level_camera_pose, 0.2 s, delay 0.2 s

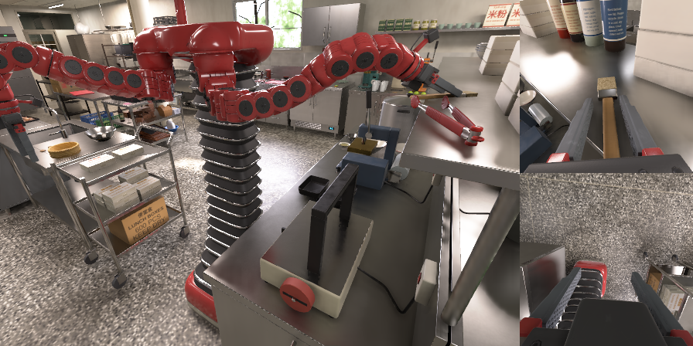R -753 309 746, 0 100 0, -83 0 55, 80. L 515 145 723, 89 44 13, 14 0 -99, 42. Camera 747, -1 47 88, 100 3 0
R312577436500600500417500555080 L629536431589544513514500401042

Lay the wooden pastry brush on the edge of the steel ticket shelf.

R312577436500600500417500556080 L620531437
